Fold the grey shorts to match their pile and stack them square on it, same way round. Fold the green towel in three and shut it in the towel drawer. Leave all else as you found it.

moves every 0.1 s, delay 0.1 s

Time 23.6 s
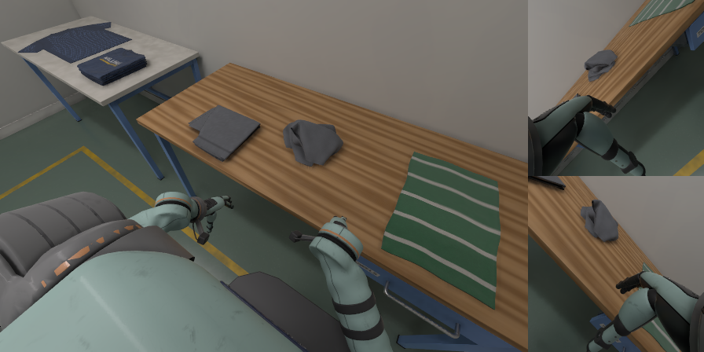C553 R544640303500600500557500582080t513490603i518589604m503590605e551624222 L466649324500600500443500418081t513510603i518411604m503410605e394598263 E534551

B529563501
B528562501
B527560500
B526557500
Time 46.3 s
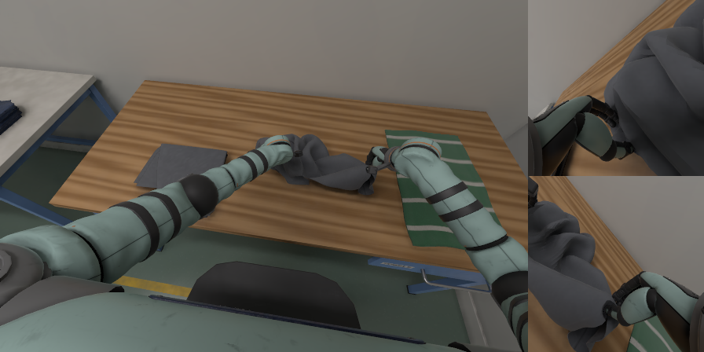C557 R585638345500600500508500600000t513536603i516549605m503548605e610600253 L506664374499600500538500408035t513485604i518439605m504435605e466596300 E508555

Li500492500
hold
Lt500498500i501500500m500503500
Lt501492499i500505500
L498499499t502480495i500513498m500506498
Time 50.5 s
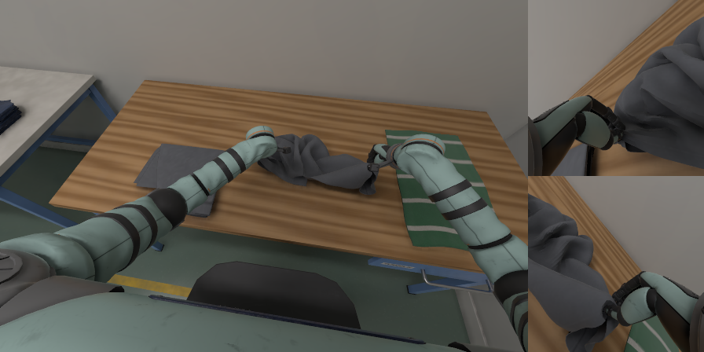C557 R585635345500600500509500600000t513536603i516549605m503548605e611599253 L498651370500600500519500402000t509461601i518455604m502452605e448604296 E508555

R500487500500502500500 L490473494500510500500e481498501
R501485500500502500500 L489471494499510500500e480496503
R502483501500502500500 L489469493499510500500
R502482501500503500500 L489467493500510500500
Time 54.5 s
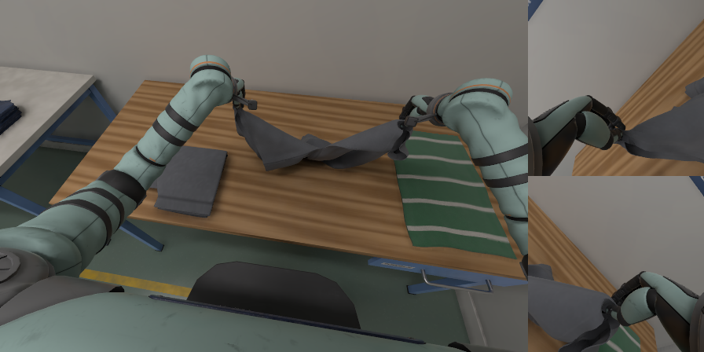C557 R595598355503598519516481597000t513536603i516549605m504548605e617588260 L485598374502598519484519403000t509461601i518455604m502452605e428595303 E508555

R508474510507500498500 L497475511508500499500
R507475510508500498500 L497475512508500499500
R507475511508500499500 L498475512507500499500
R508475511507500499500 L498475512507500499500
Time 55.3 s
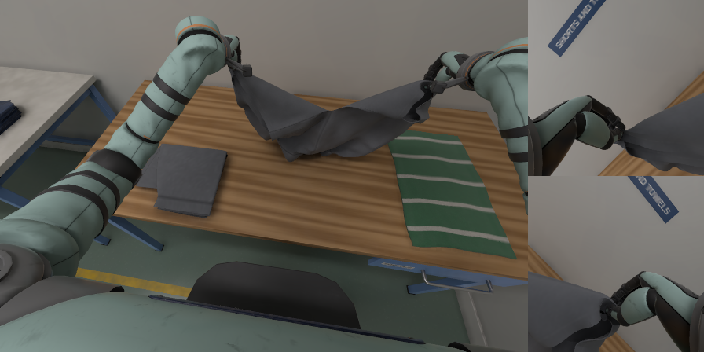C557 R603577367506592539516460590000t513536603i516548605m504548605e618581265 L484577387506592540485540410000t509460601i518455604m502451605e428586309 E508555

R507475512509500498500 L498476514509500499500
R507475513509500498500 L498476514509500499500
R507475513509500498500t503526486 L498476514509500499500
R507476513509500499500 L498476515509500498500e499486507
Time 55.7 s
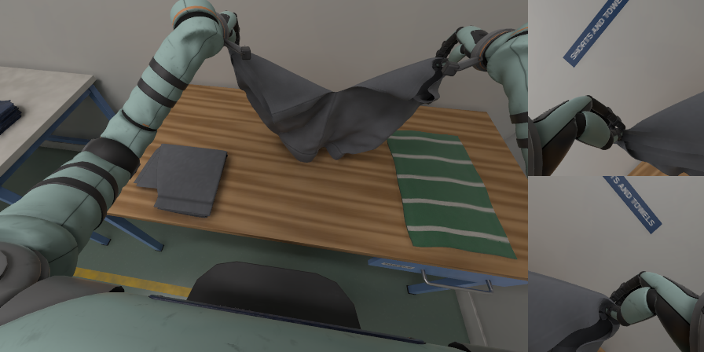C557 R607567374508586551514449585000t514535603i518548605m504549605e617578269 L484567394508586551486551415000t509460601i518455604m502451606e428582312 E508555

R507476514509500499500 L499476515509500498500
R507477514509500498500m500489495 L499476515509500498500
R507476515509500498500 L499477516509500499500m502512494
R507476515509500499500 L499477517509500499500
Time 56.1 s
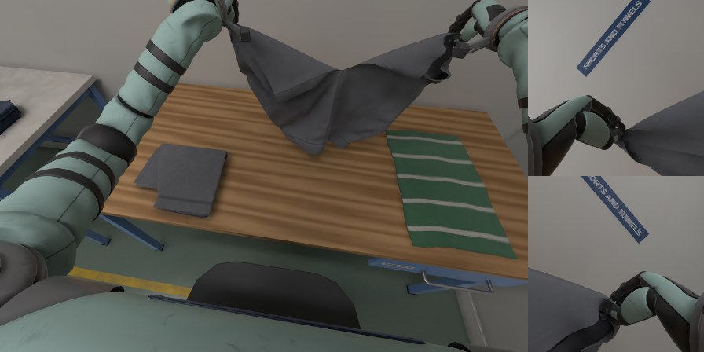C557 R611557381510578561513438577000t514536603i518548605m504549605e616575272 L484557402510578561487562423000t509460601i518455604m502451606e428576315 E508555

R507477515509501499500i498479489 L499476517509500498500
R507476516509501498500 L499477517509500498500
R507476516509500498500 L499477517509500499500
R507477516509500499500 L499477517509500499500
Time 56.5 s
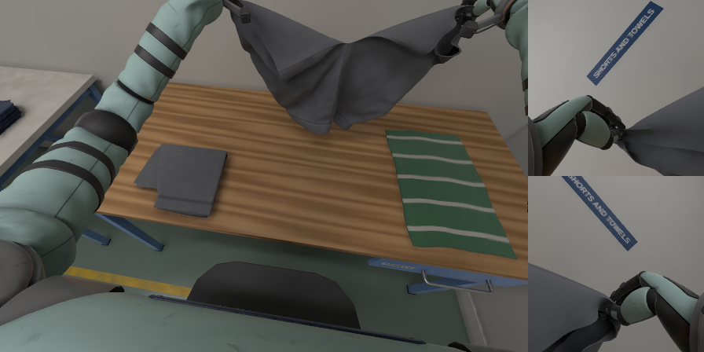C557 R614547389512570571512428569000t514536603i518548605m504549606e613571277 L485547411512570571488572431000t509460601i518455604m502452606e431570317 E508555

R507477517509500499500 L500477518509500498500
R507477517509500498500 L500477518509500498500
R506478516509501498500 L500479517508500499500
R503486509 L499487509505500499500
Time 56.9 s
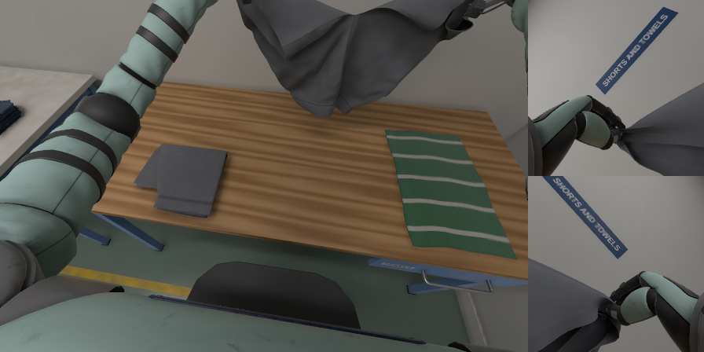C557 R618538398513560579510420559000t514536603i518548605m504549606e610565283 L485537420513560579490580441000t509460601i518455604m502452606e434564320 E508555

L499494501
hold
R500497497501500500500
L498499498
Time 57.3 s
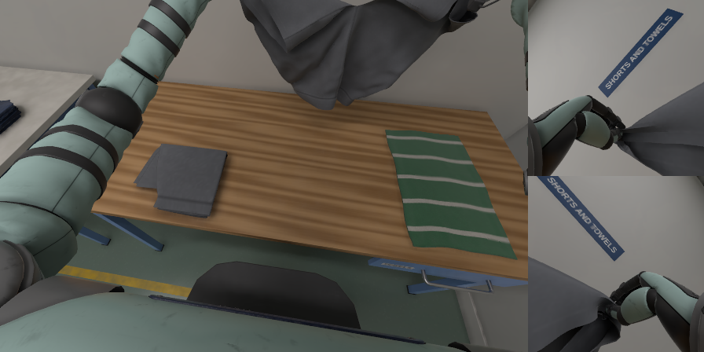C557 R618535399514558581510418557000t514536603i518548605m504549606e609562285 L486535421514558581491582443000t509460601i518455604m502452606e436562320 E508555

hold
hold
hold
hold
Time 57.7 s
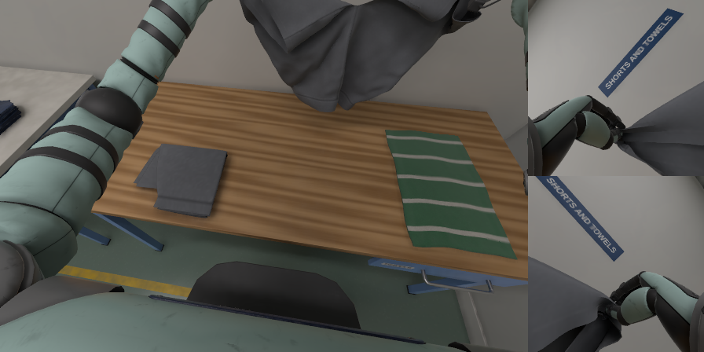C557 R619535399513557581510418556000t514536603i518548605m504549606e609562285 L486535422514558581491582443000t509460601i518455604m502452606e436562320 E508555

hold
hold
hold
hold
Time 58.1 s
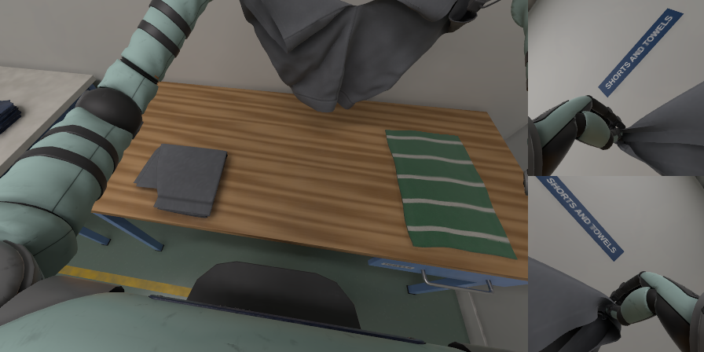C557 R619535399513557581510418556000t514536603i518548605m504549606e609562285 L486535422514558581491582443000t509460601i518455604m502452606e436562320 E508555

hold
hold
hold
hold
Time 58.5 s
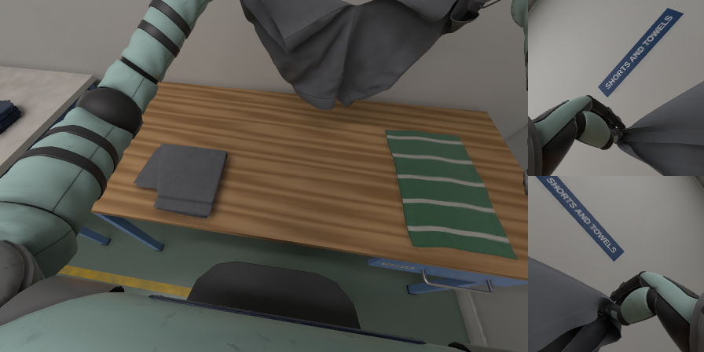C557 R619535399513557581510418556000t514536603i518548605m504549606e609562285 L486535422514558581491582443000t509460601i518455604m502452606e436562320 E508555

hold
hold
hold
hold
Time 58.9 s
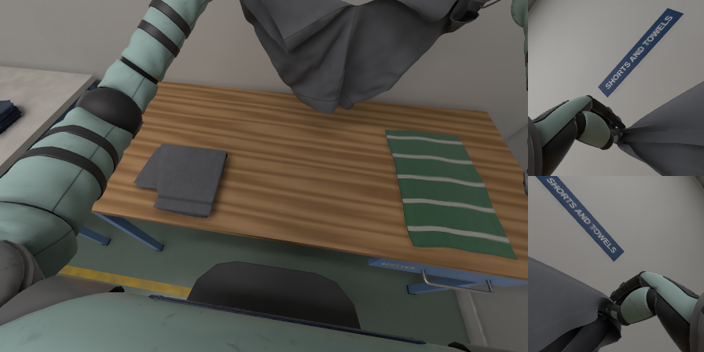C557 R619535399513557581510418556000t514536603i518548605m504549606e609562285 L486535422514558581491582443000t509460601i518455604m502452606e436562320 E508555

hold
hold
hold
hold
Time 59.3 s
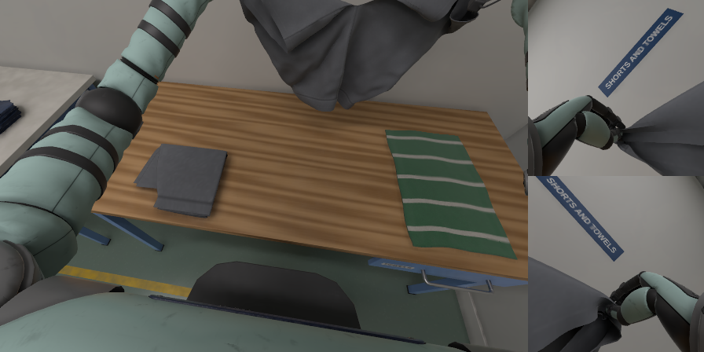C557 R619535399513557581510418556000t514536603i518548605m504549606e609562285 L486535422514558581491582443000t509460601i518455604m502452606e436562320 E508555

hold
hold
hold
hold
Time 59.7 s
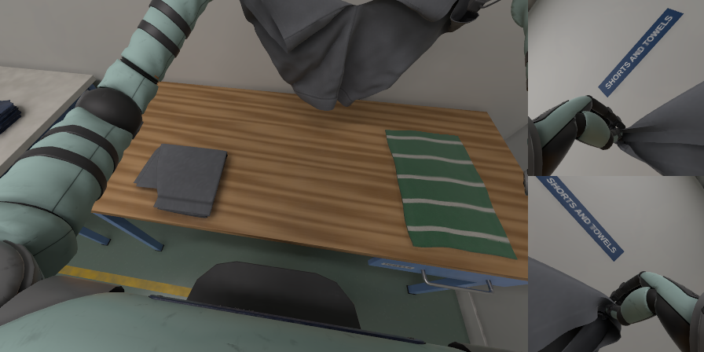C557 R619535399513557581510418556000t514536603i518548605m504549606e609562285 L486535422514558581491582443000t509460601i518455604m502452606e436562320 E508555

hold
hold
hold
hold
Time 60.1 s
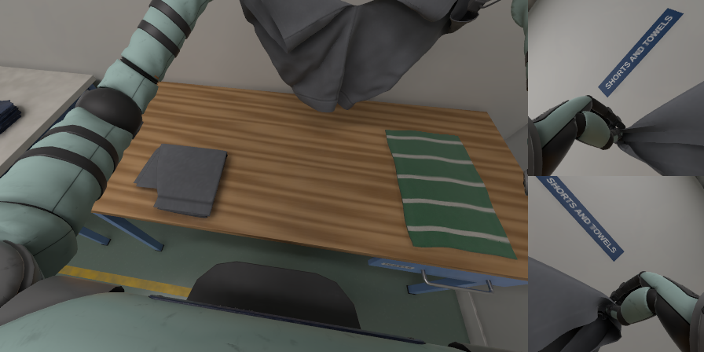C557 R619535399513557581510418556000t514536603i518548605m504549606e609562285 L486535422514558581491582443000t509460601i518455604m502452606e436562320 E508555

hold
hold
hold
hold
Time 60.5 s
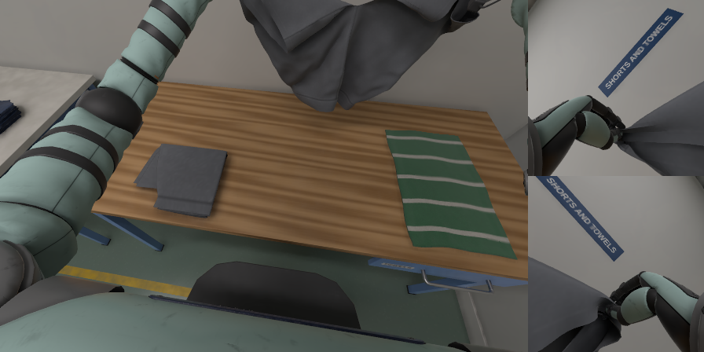C557 R619535399513557581510418556000t514536603i518548605m504549606e609562285 L486535422514558581491582443000t509460601i518455604m502452606e436562320 E508555

hold
hold
hold
hold
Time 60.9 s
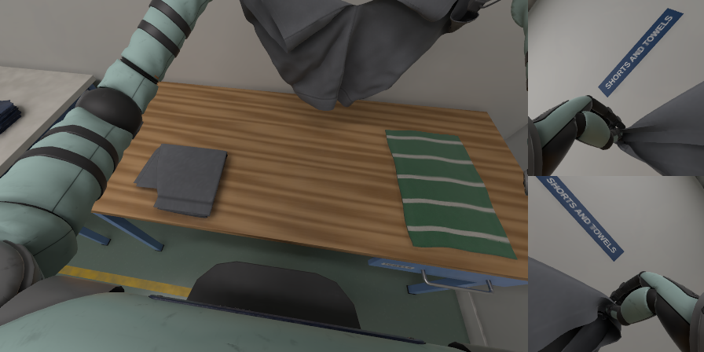C557 R619535399513557581510418556000t514536603i518548605m504549606e609562285 L486535422514558581491582443000t509460601i518455604m502452606e436562320 E508555

hold
hold
hold
hold
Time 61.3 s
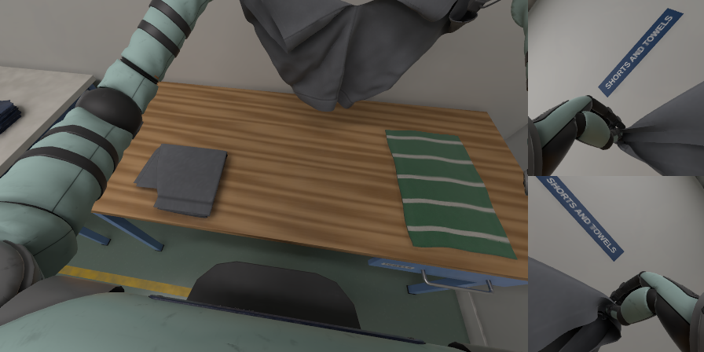C557 R619535399513557581510418556000t514536603i518548605m504549606e609562285 L486535422514558581491582443000t509460601i518455604m502452606e436562320 E508555

hold
hold
hold
hold
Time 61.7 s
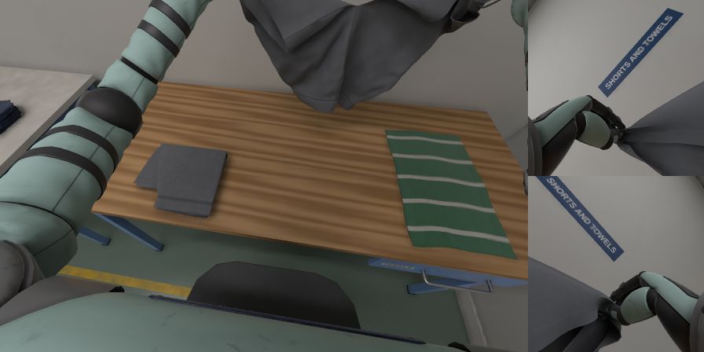C557 R619535399513557581510418556000t514536603i518548605m504549606e609562285 L486535422514558581491582443000t509460601i518455604m502452606e436562320 E508555

hold
hold
hold
hold
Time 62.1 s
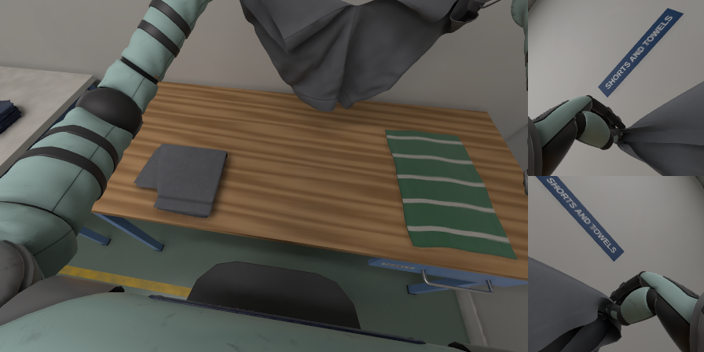C557 R619535399513557581510418556000t514536603i518548605m504549606e609562285 L486535422514558581491582443000t509460601i518455604m502452606e436562320 E508555

hold
hold
hold
R499500498 L498500498
R498511498498500500500 L499511498498500501500
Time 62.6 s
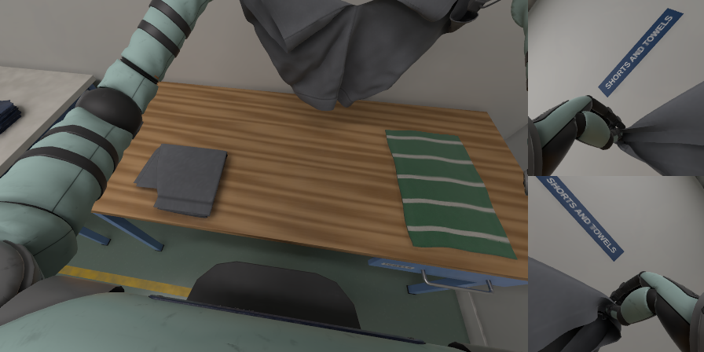C557 R619535399513557581510418556000t514536603i518548605m504549606e609562285 L486535422514558581491582443000t509460601i518455604m502452606e436562320 E508555

R497523498495500500500 L500523498496500501500
R498528499494500501500 L500528499495500501500
R498528499495500501500 L499529499494500501500e499507498
R497527499495500501500 L500527499494500500500e499506498
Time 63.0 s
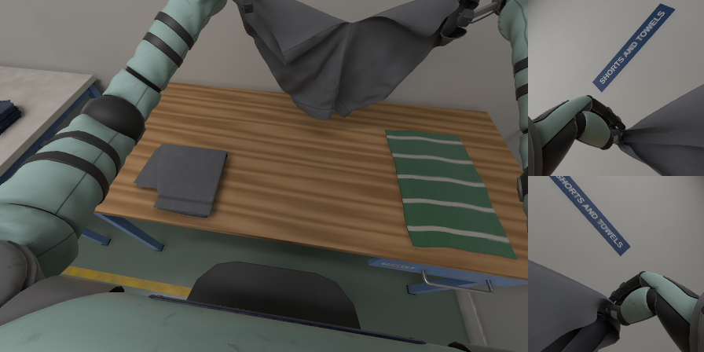C557 R618543399513561578510421560000t514536603i518548605m504549606e609566284 L486543422513561578490579440000t509460601i518455604m502452606e436566319 E508555

R497526499495500501500 L500527498495500501500e502508498
R498525498494500501500 L499525498495500501500e502506498
R498523498494500501500 L499523498494500501500
R498522497495500501500 L499523496494500501500
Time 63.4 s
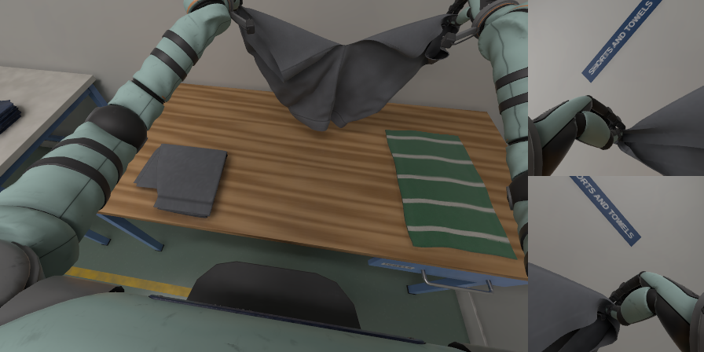C557 R618556400512567573511426567000t514536603i518548605m504549606e608570283 L486556421512567573488574434000t509460601i518455604m502452606e436569318 E508555

R497521494495500500500 L499522494495500501500
R497520491494500500500 L498520491495500501500i499518491
R497519488494500501500 L497519488494500501500
R496519484495500501500 L496519485494500501500
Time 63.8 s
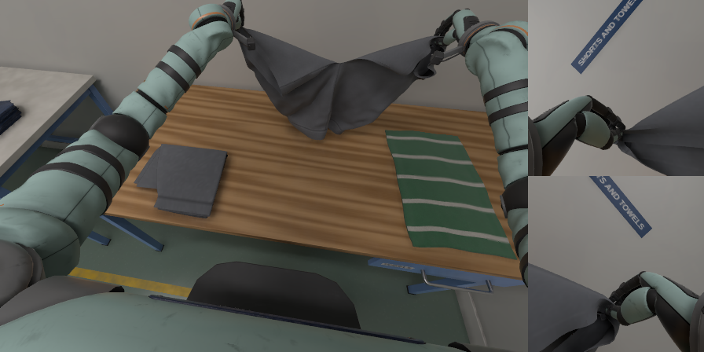C557 R617569398511575566512433574000t514536603i518548605m504549606e608574281 L486569419511574566487567427000t509460601i517455604m502452606e435573317 E508555

R495518482495500501500 L496519482494500501500
R495517480494500501500 L496518480494500500500
R495517479494500501500 L496518480495500500500
R496517479494500501500i498479490 L497518479495500501500
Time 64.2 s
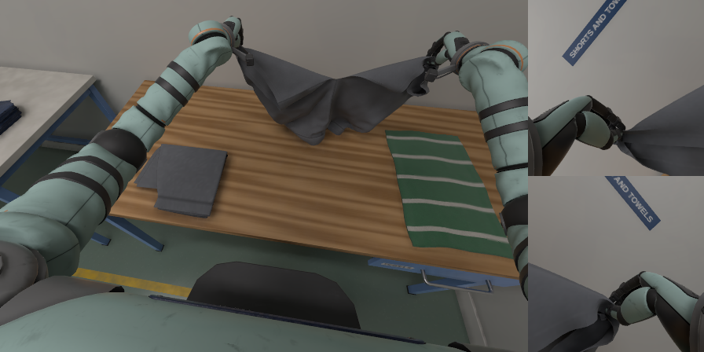C557 R615579391510580559513440579000t514535603i518548605m504549605e610580276 L485578412510580559487560421000t509460601i517456604m502452606e432580313 E508555

R496518479494500501500 L497518479494500501500
R495518480494500501500t503527485 L496518479494500501500e492510493
R495518480495500501500 L496518480494500501500
R496518480495500501500i499479489m500489494e507506487 L497519481494500501500
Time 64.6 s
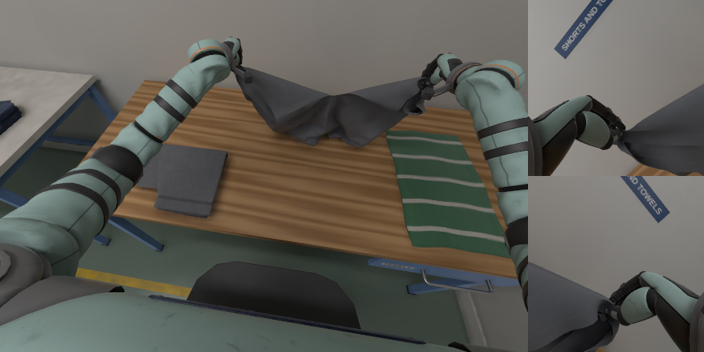C557 R613588382509585552514447584000t514535603i517547605m504548605e612585269 L484587403508585552486553416000t509460601i517456604m502452606e428586309 E508555

R496518481494499501500e506504488 L497519482495500501500
R496519482495499501500e503507488 L497519481495500500500
R496519481495500501500 L496520481495500500500
R496520480495500501500 L496520481495500501500
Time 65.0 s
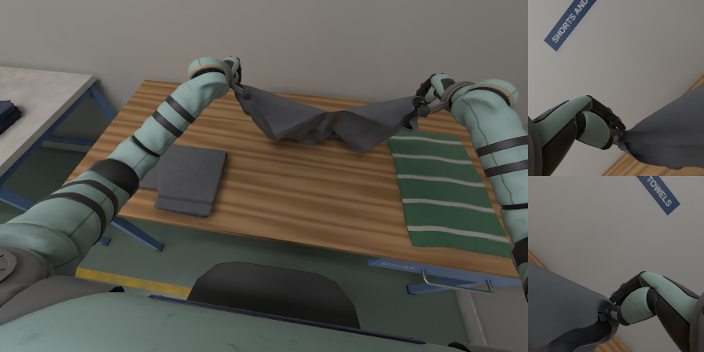C557 R612597374508589545515454588000t514535603i517547605m503548605e615588263 L483597395508589545485546412000t509460601i517456604m502452606e425591305 E508555

R496518482495500501500 L497518482495500501500
R497510489 L498511488
L499502496498500500500
R499498499 L499499499
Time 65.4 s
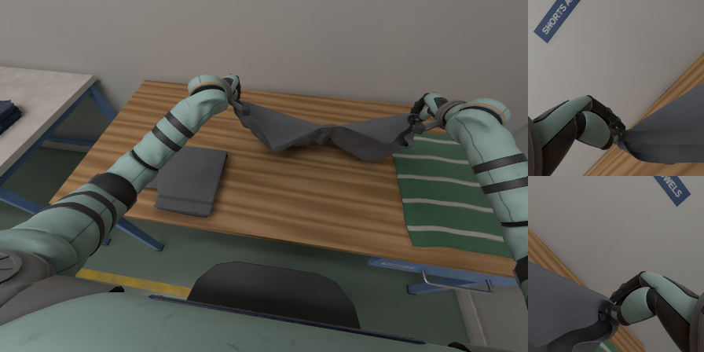C557 R610605367506592540515460590000t514535603i517547605m503548605e616591258 L482604389507591540485541410000t509460601i517456604m502452606e423596301 E508555

hold
hold
hold
R499497498 L498497498
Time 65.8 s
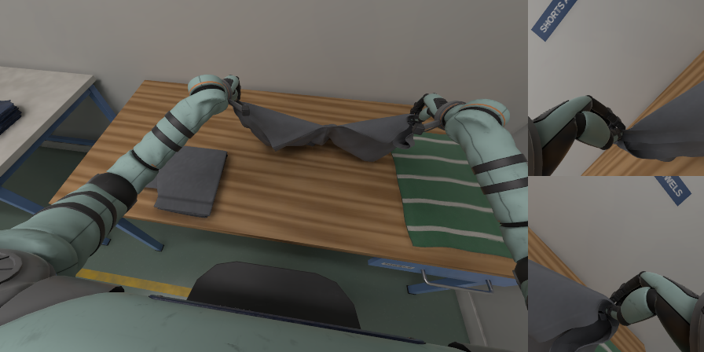C557 R610605367506592540515460590000t514535603i517547605m503548605e616591257 L482605388507592539485539409000t509460601i517456604m502452606e423596301 E508555

R499496498
L498498499
hold
hold
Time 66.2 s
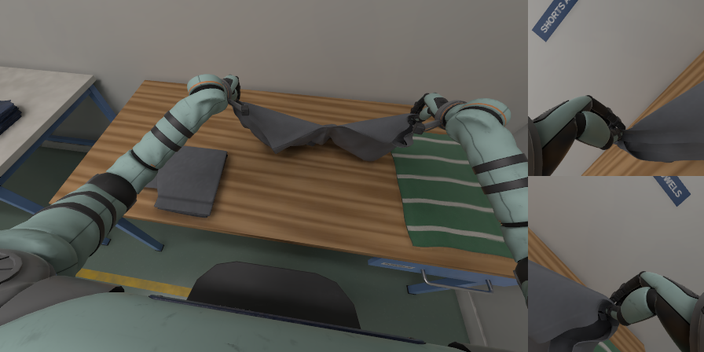C557 R610604367506592540515460590000t514535603i517547605m503548605e616591257 L481604388507592539485539409000t509460601i517456604m502452606e423596301 E508555

hold
hold
hold
hold
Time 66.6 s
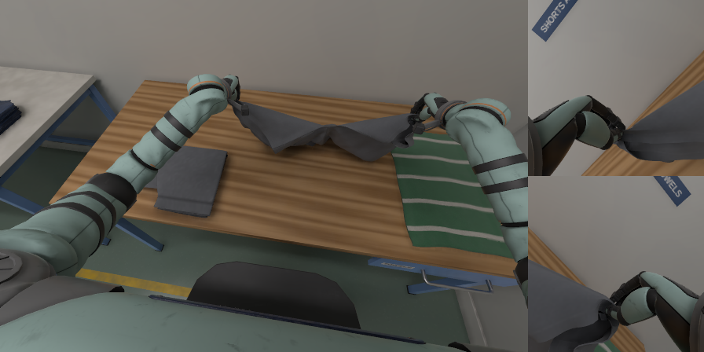C557 R610605367506592540515460590000t514535603i517547605m503548605e616591257 L481605388507592539485539409000t509460601i517456604m502452606e423596301 E508555

hold
R498507490498500500500 L498507491498500501500
R496517482495500500500 L497517482496500501500
R496520479495500501500 L497520478496500501500
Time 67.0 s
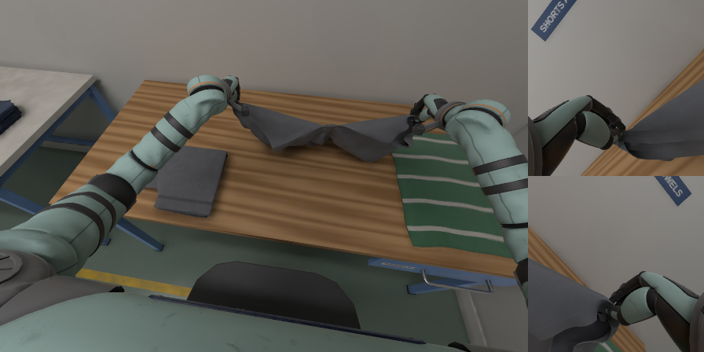C557 R610605366506592539515460590000t514535603i517547605m503548605e616592256 L481605388506592539485539409000t509460601i517456604m502452606e423597300 E508555

R496519479495500501500 L497520479495500501500
R496519479495500501500 L496520479495500501500e494508490
R496519479495500501500 L497519479495500500500e494507489
R495519479495500501500 L496519479495500500500e496508488
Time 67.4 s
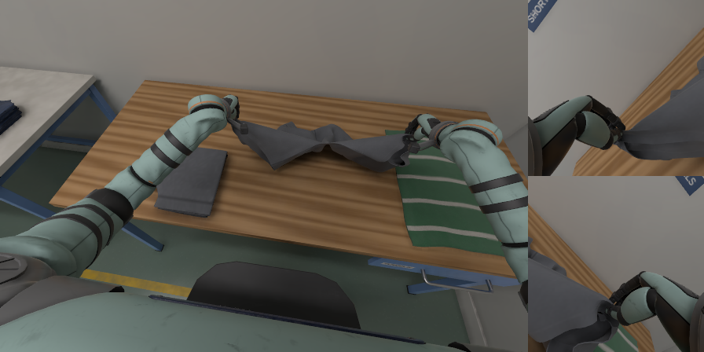C557 R608616356505595531516468594000t514535603i517547605m503548605e616595249 L480616378505595531484532407000t509460601i517455604m502452606e420601294 E508555

R495519479495500501500 L497519479495500501500e496508488
R495519478495500501500 L497519478495500501500
R496518478495500500500 L497518478494500501500
R496517478494500500500 L496518478494500501500
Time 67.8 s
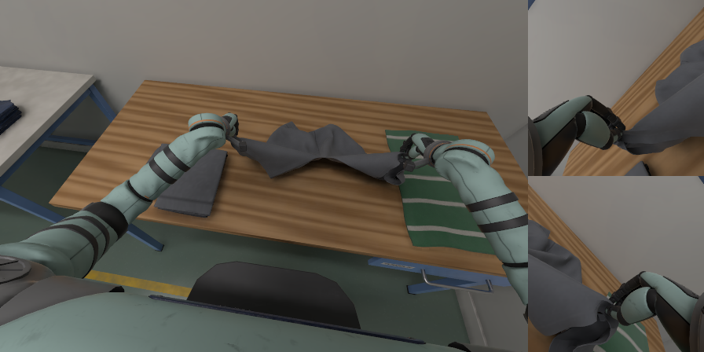C557 R606625347504597524516476596000t514535603i517547605m503547605e617598242 L479625368504597524484524404000t509460601i517455604m502452606e418605288 E508555

R495517478495500501500 L496518477495500501500
R495517477496500501500m501490495 L497517477496500501500
R495516476496500501500 L497516477497500500500
R495516476496500501500 L497516476497500500500
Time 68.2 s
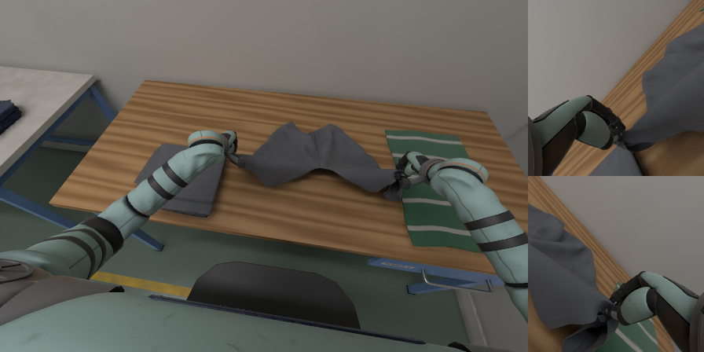C557 R604634337503598517517482597000t514535603i517547605m503547605e616600235 L477634358502599517483517403000t509460601i517455604m502452606e416609281 E508555

R495516476496500500500 L497516476496500501500
R495516476497500500500 L497516476496500501500
R495516476497500501500 L497517475497499500500e494504484
R495516475496500501500 L497516474497500500500e494504483
